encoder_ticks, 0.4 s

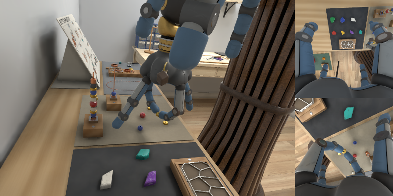R joints 13 92 -108 93 -90 71 -10, 645 76 62, 1 0 -100, 0 -100 0, 10, tips 0 -15 162, 129 0 171, 0 15 162, -125 0 172. L joints -40 93 80 95 -87 -98 58, 753 279 292, 11 -4 -99, 38 -92 8, 195, tips 0 110 179, 110 0 179, 0 -110 179, -110 0 179. Torso joints 351. Camera 952 411 319, -55 -72 -42, -82 56 12
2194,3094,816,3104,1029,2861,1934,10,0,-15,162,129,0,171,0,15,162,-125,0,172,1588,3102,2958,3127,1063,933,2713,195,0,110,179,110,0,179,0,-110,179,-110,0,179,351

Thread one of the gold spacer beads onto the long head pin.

2221,3164,880,3130,1106,2922,1927,0,0,-13,161,131,0,169,0,12,160,-122,0,174,1588,3102,2958,3127,1064,933,2713,195,0,110,179,110,0,179,0,-110,179,-110,0,179,351
